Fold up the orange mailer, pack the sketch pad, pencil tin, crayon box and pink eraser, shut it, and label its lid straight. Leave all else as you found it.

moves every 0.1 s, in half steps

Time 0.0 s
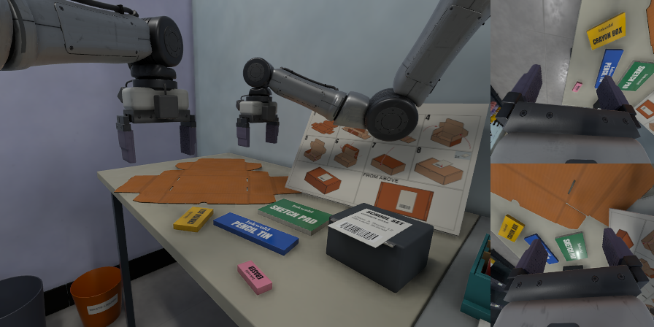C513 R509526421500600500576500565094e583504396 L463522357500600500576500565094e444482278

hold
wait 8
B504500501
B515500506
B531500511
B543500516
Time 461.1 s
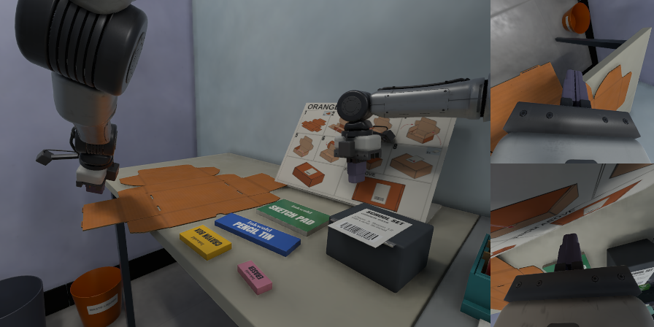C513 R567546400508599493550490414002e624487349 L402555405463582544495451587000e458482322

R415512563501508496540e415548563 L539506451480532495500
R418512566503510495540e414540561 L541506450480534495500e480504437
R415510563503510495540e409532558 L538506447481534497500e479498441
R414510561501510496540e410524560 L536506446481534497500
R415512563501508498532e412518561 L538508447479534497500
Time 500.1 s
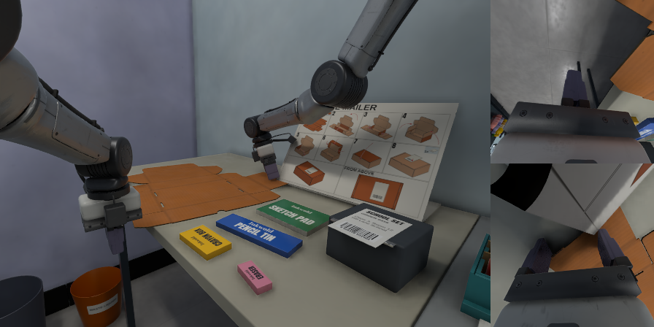C513 R525561462531594488499487401079e556488405 L438569359500600500579500561000e448480288

R515532484494480501500
R515534484494480501500
hold
R515534484494480501500
R516536483
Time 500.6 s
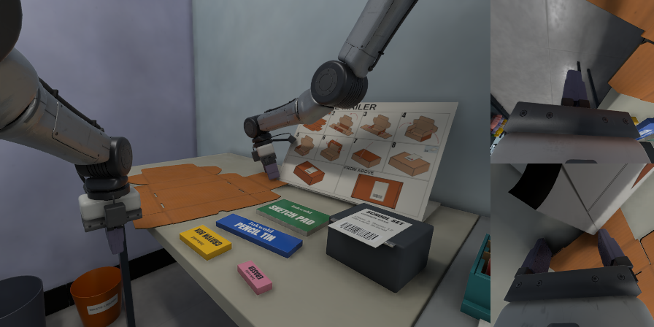C513 R525561462531594488503486401080e556488405 L438569359500600500579500561000e448481288

R516536483494480501500
R516536483495478503500
R516536483492478502500
R516538483494478501500
R516538483
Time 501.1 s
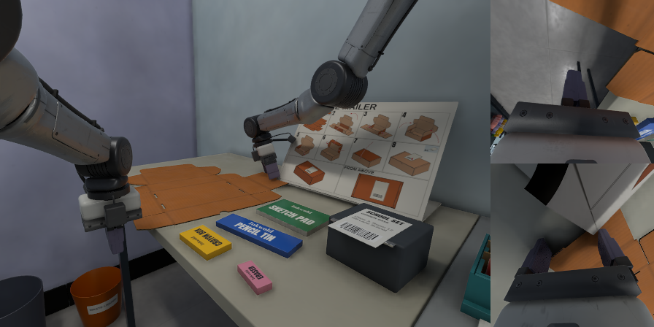C513 R525561462531594488505486401080e556488406 L438569359500600500579500561000e448481288

hold
hold
hold
hold
hold
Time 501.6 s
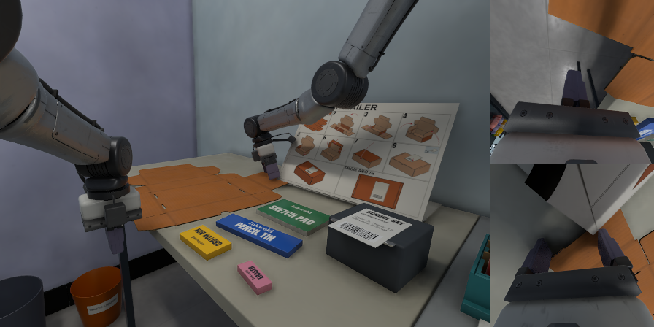C513 R525561462531594488505486401079e556488405 L438569359500600500579500561000e448481288

hold
hold
hold
hold
hold
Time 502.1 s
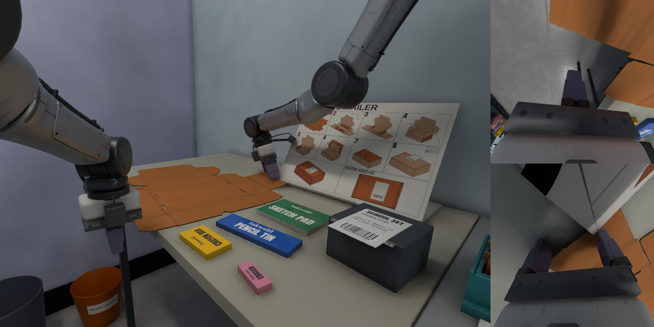C513 R525561462530595489506486401079e556488405 L437569359500600500579500561000e448481288

hold
hold
R518536483494482500500
R518536483492482500500
R518536483492482500500
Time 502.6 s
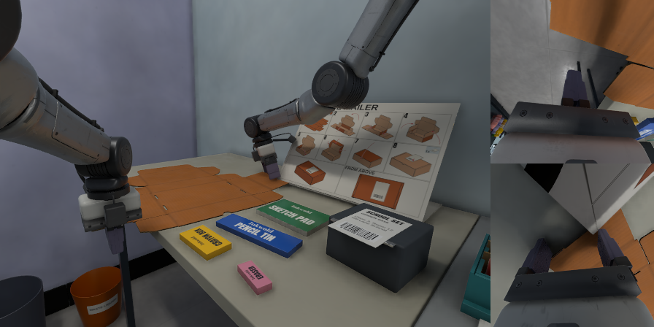C513 R525561462530595488508485401079e557488405 L437569359500600500579500561000e448481288

R516538483492480502500
hold
R516538482494478501500
R518538481494478500500
R516538483492478502500
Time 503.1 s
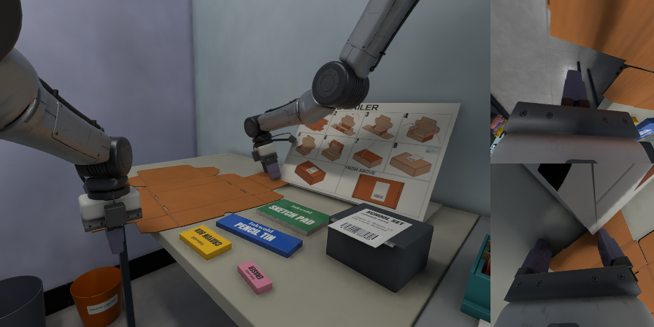C513 R525561462531594488510484402079e557488405 L438569359500600500579500561000e448481288

R516538483492478502500
R518540483492478502500
R518540481494476501500
R518540481492476502500
R518540481492476502500
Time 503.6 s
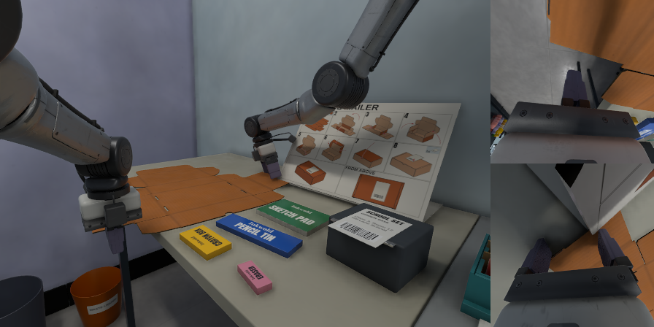C513 R525560462530594488513483402080e557488405 L438569359500600500579500561000e448481288

R516542482494476501500
R516540483494476501500
R518542481495474503500
R518542481495474503500
R518542481495474503500
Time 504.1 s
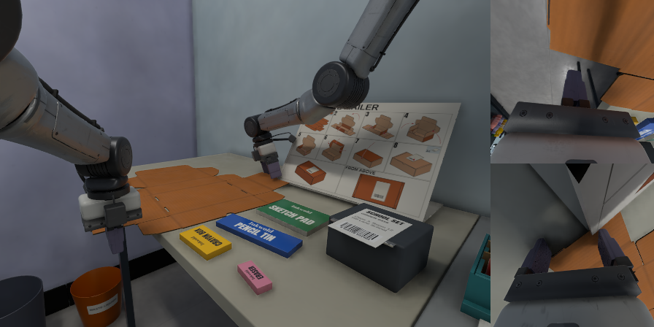C513 R525560462531594488514482403080e557488405 L437569359500600500579500561000e448481288

R518542483492474502500
R518542483492472502500
hold
hold
hold
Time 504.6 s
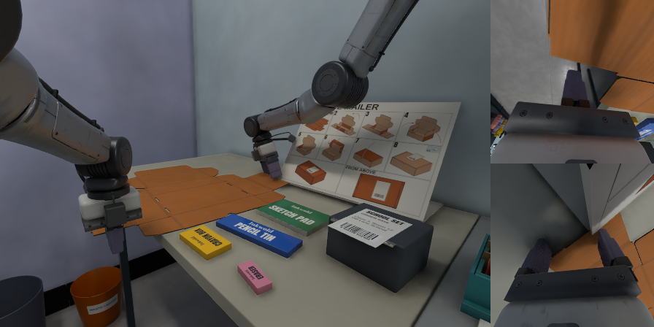C513 R525560462531594487516481403080e557488406 L437569359500600500579500561000e448481288

hold
hold
hold
hold
hold
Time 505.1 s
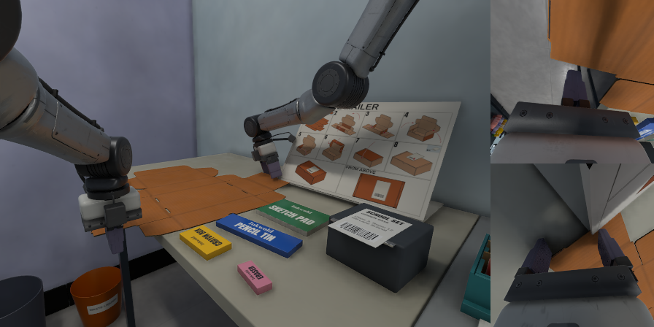C513 R525560462531594487517481403079e557488406 L437569359500600500579500561000e448480288

hold
hold
R504502493500500500510
hold
R502504500500492502503
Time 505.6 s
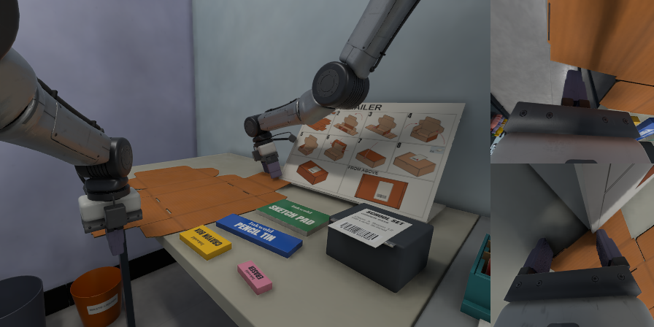C513 R526560460532594485513481403076e556488406 L438569358500600500579500561000e448481288

R500504502
hold
hold
hold
hold
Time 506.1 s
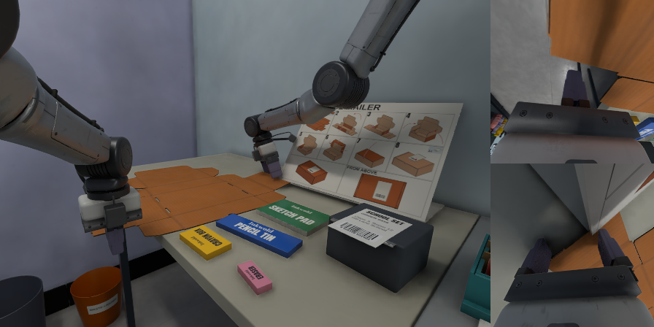C513 R525560461532594486515480403080e557488406 L438569358500600500579500561000e448480288

hold
R502504500500496502494 L500502500
L499502502
R502504500503494503500
L499502502
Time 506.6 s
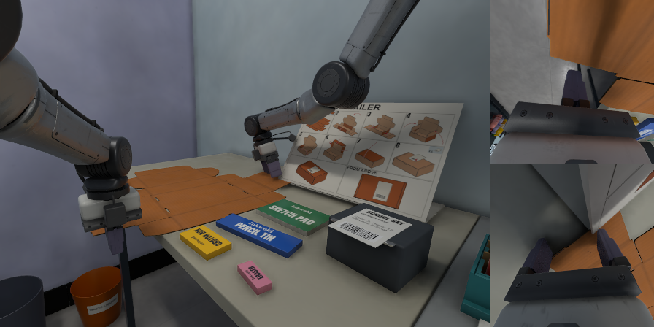C513 R525559461531594486515481403077e557488406 L437569359500600500579500561000e448480289

R503508497503492503500 L499502502
L497500503
R501508498501492504506 L499500502
R502508500501490504500 L498502500
L500502502
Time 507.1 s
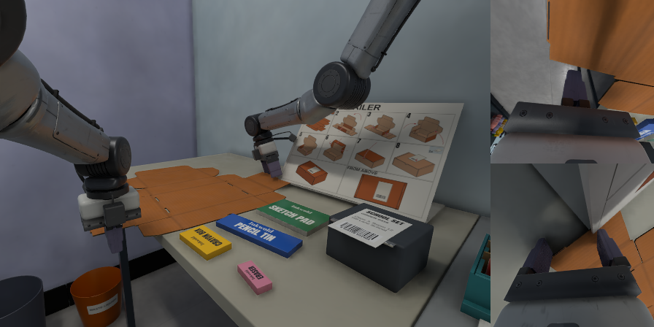C513 R525559461530594487515481403077e557488405 L437569359500600500579500561000e448480290

R503508497503490503500 L499502502
L499500502
R503510497503490505500 L498502500
R503510497503488505500 L498502500
L499502502
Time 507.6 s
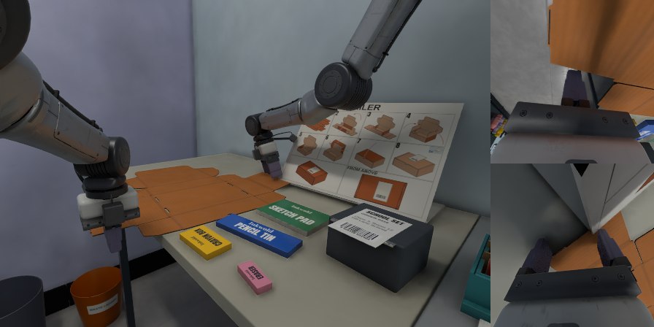C513 R525559461529595488515483403077e558489404 L436569360500600500579500561000e448481291

R504508499503488503500
L500500502
R506510499503488505500 L500500502
R505510497503488505500 L499500502
hold
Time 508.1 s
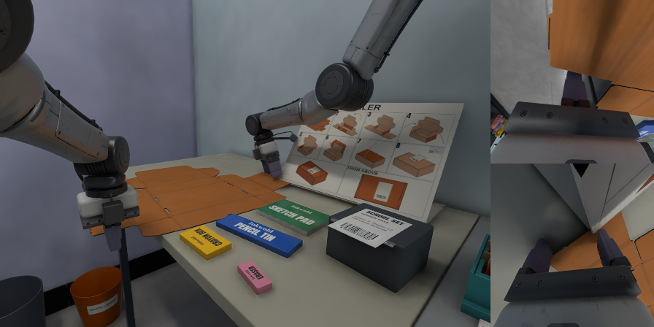C513 R525559461528595489516484403077e558489403 L435569361500600500579500561000e448481292

R504510499503486505500 L500502500
L500502500
hold
hold
R503512497503488503500
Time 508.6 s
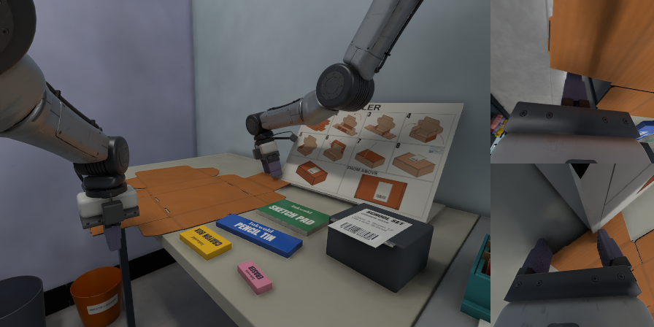C513 R525559461528595490517485403077e558490403 L435569361500600500579500561000e448481292

hold
hold
hold
hold
hold
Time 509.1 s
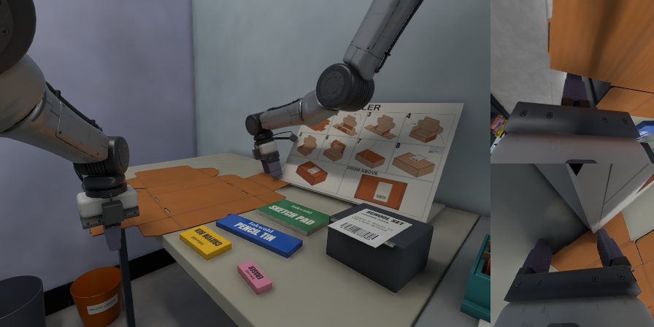C513 R525559461528595490517485403077e558490403 L435569361500600500579500561000e448481292

hold
hold
hold
hold
hold
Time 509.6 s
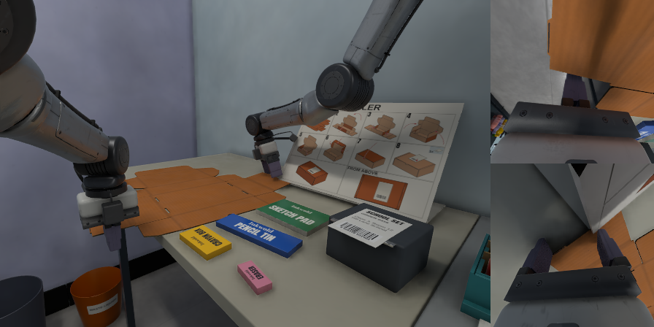C513 R525559461528595489516484403077e558490403 L435569361500600500579500561000e448481292

hold
hold
L503502497
hold
hold
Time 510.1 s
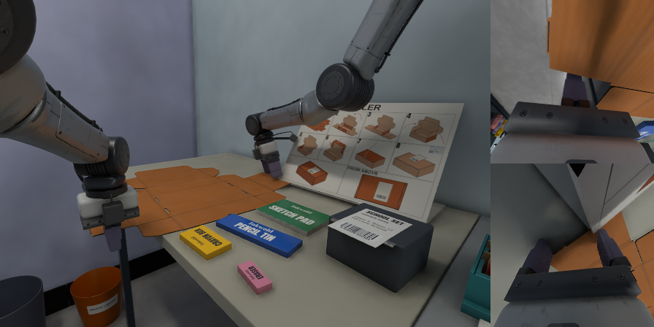C513 R525559461528595489516484403077e558490403 L435569361500600500579500561000e448481292

L501500498
hold
hold
hold
hold
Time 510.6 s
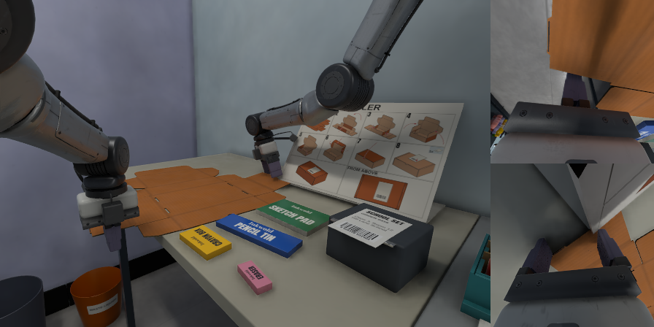C513 R525559461528595490516484403077e558490403 L435569361500600500579500561000e448481292

hold
hold
hold
hold
hold
hold
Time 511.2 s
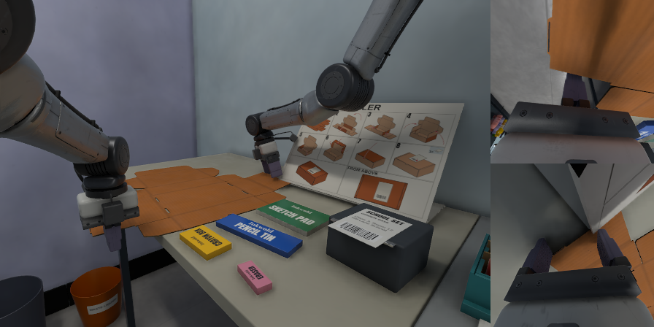C513 R525559461529595489516484403077e558490403 L435569361500600500579500561000e448481292

hold
hold
R506514499
R507516496503486503500 L500500500
R509520496
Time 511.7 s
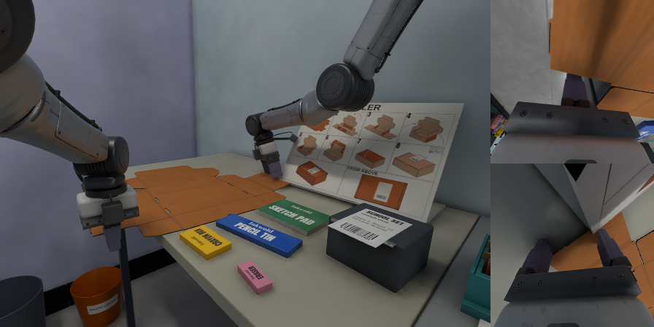C513 R525559461529595490516485403078e558490403 L435569361500600500579500561000e448481292

R509522494501484506500
R509524496 L502502500
R511526495
R511526495503480505500
R513526495 L501500498
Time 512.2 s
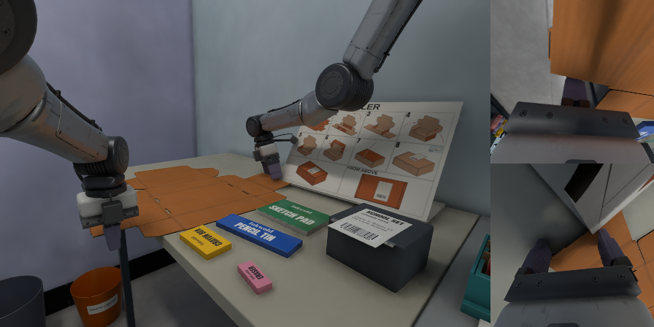C513 R525561460528595489515484402080e558489403 L435569362500600500579500561000e448481292

R515530494505476505500 L501502498
R515532492
R516536490503474505500 L502500500
R516538490 L502500500
hold
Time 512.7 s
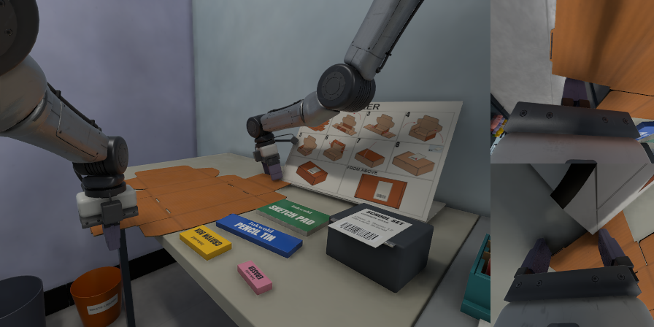C513 R525561460527596491514486402080e559490402 L434569362500600500579500561000e448480293

R516538490499474504490
hold
hold
hold
R517538485501470506496
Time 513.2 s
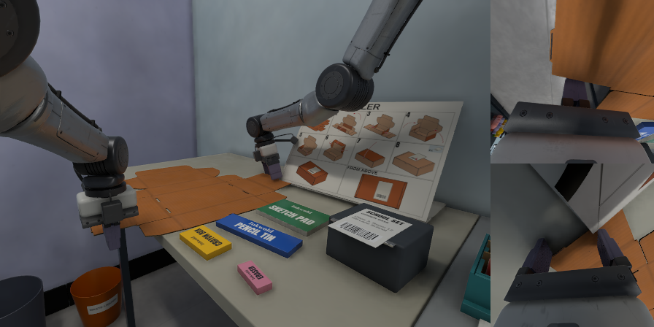C513 R525561461528596490513485402078e558490403 L434569362500600500579500561000e448481293

hold
hold
R516538488
hold
hold
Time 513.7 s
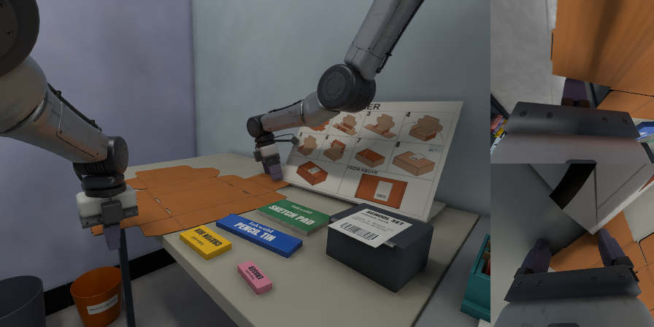C513 R526561460527596491514486402081e559490402 L434569362500600500579500561000e448481293

hold
hold
hold
hold
hold
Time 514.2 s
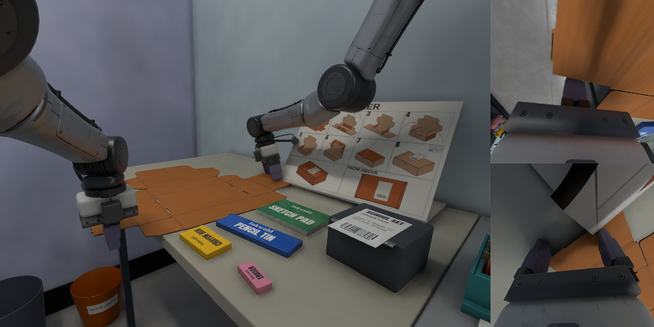C513 R526561460527596491514487402081e559490402 L434569362500600500579500561000e448481293

hold
hold
hold
hold
R515538486499472504504
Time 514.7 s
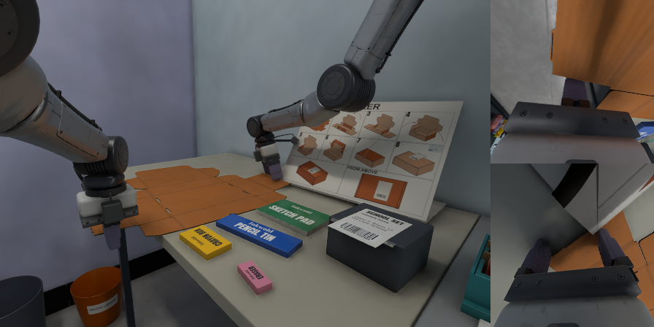C513 R526561461527596491514486402081e559490402 L434569362500600500579500561000e448481293

R513538486499472504490
hold
R515538486499474504500
hold
R515538486
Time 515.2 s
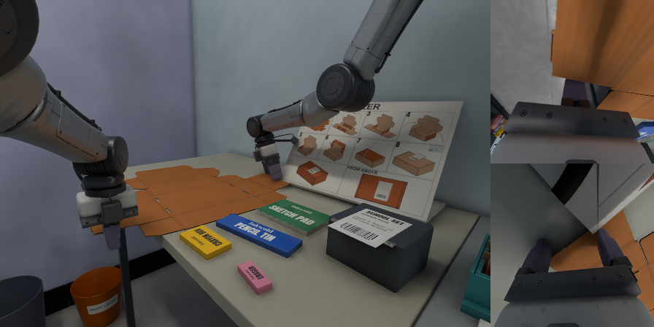C513 R526561461527596490513486402079e559490402 L434569362500600500579500561000e448481293

hold
R515538486499470504505
hold
hold
hold
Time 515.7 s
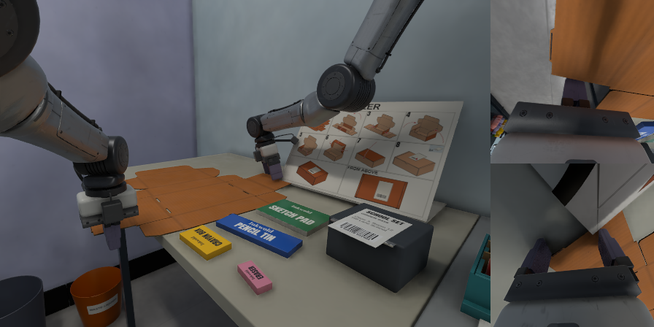C513 R526561460528596490514486402081e559490402 L434569362500600500579500561000e448481293

R514538488500472506490
hold
hold
R516538488499470504500
hold
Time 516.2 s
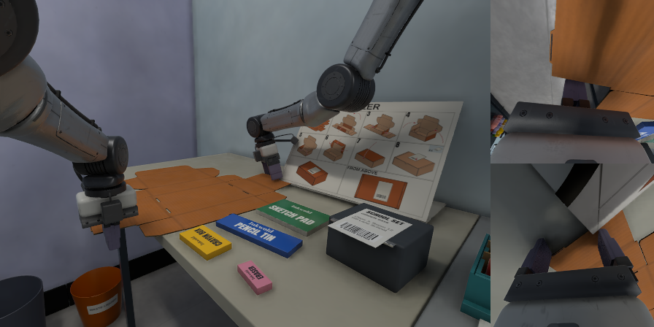C513 R526561461527596490514486402080e559490402 L434569362500600500579500561000e448481293

R516538488499468504500
hold
R515538486500466506500
hold
hold
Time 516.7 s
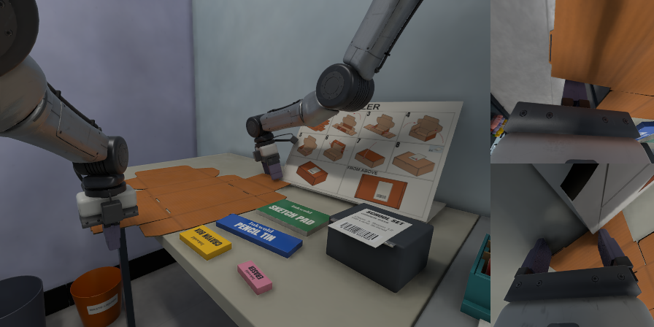C513 R526561461528595489515485402080e559490403 L434569362500600500579500561000e448481293

R515540486500466508500
hold
R516540488500466506500
hold
R516540488500464508500
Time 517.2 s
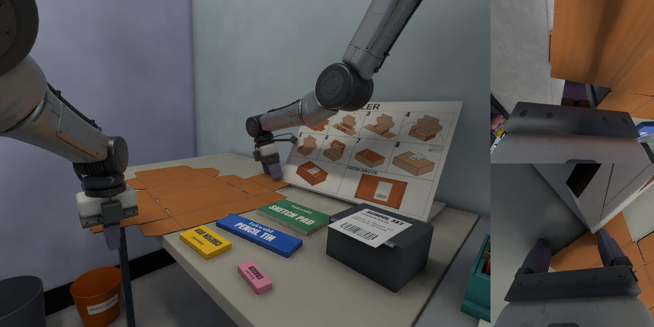C513 R525561461528595489516484403080e558490403 L434569362500600500579500561000e448481293

hold
R515540486500464508500
hold
R515542486502462508500
R515542486502462510500
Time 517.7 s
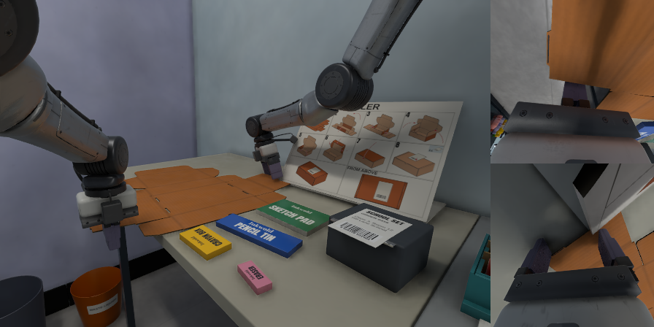C513 R525560460529595489516483403081e558489403 L434569362500600500579500561000e448481293

hold
R514542488502460510500
hold
hold
R516542488
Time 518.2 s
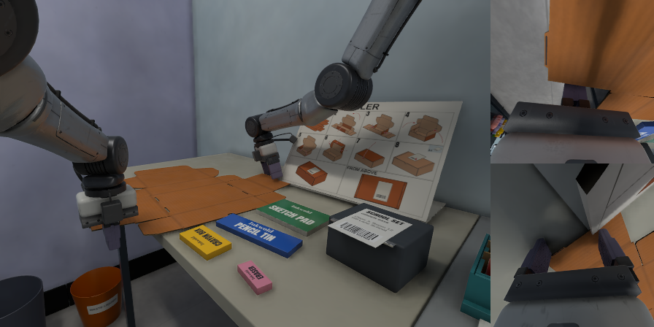C513 R525560460529595488517483403081e558489403 L434569362500600500579500561000e448481293

hold
R516542488500462510500
hold
hold
hold
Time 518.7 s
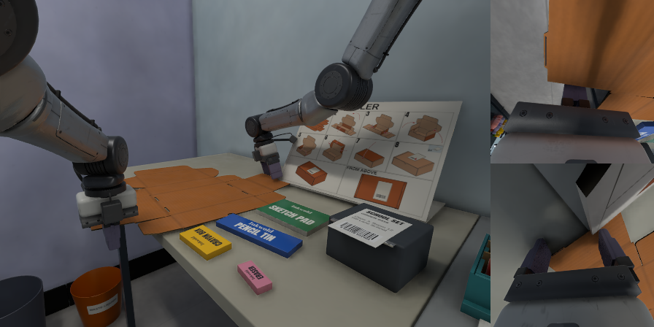C513 R525560460529595488517482403081e558489403 L434569362500600500579500561000e448481293

hold
hold
hold
hold
hold
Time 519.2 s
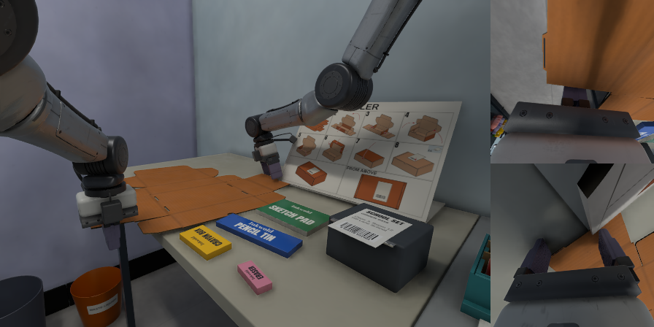C513 R525560460529595489518483403082e558489403 L434569362500600500579500561000e448481293

R517542487
hold
hold
hold
hold
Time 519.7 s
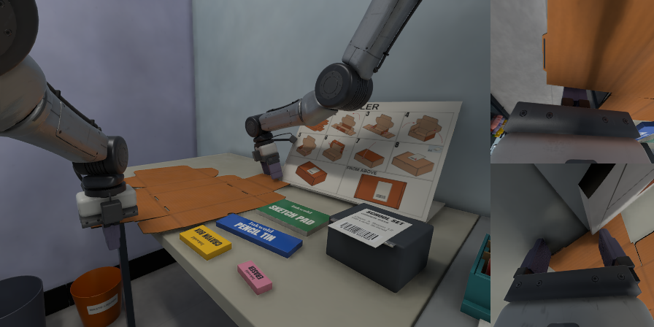C513 R525560460529595488518482403082e558489403 L434569362500600500579500561000e448481293

hold
hold
hold
hold
hold
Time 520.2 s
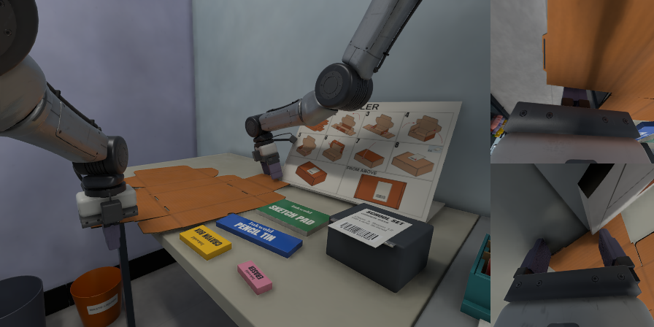C513 R525560460529595489518483403082e558489403 L434569362500600500579500561000e448481293

hold
hold
hold
hold
hold
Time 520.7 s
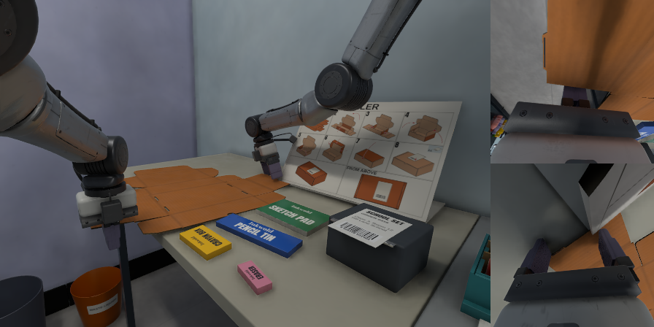C513 R525560460529595489518483403082e558489403 L434569362500600500579500561000e448481293

hold
hold
hold
hold
hold
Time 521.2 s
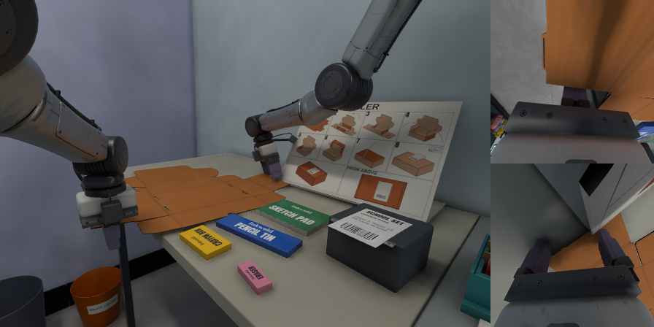C513 R525560460529595488517483403081e558489403 L434569362500600500579500561000e448481293

L507502494
L508502492
R518542489502460510500 L509502487
L509502487
L511502487
